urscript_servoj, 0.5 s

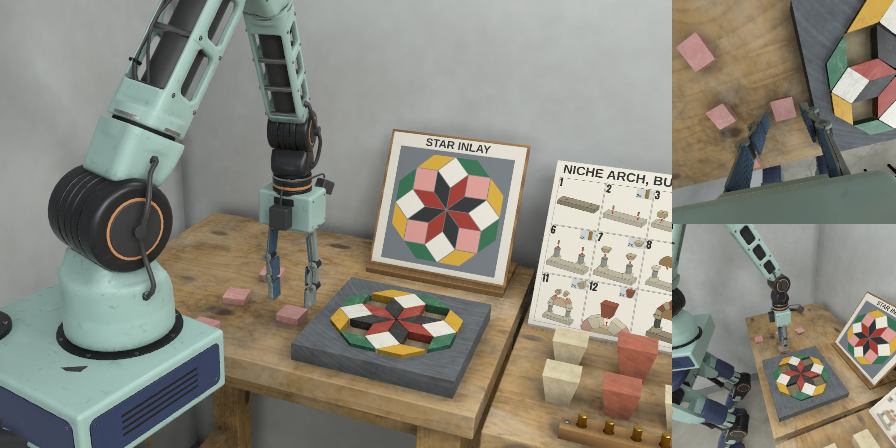R joints 11 29 18 123 -17 31 11, 425 33 58, 0 0 -100, 16 -99 0, 55. Torso joints 328. Base. Camera -520 -667 652, 78 51 -37, 55 -83 2
servoj([0.1873, 0.5007, 0.3144, 2.1509, -0.2969, 0.5350, 0.1864])
rq_move(153)
set_torso([0.328])
set_base([0.000, 0.000, 0.0000])

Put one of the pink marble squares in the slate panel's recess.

servoj([0.1749, 0.5249, 0.3001, 2.1518, -0.3085, 0.5084, 0.1986])
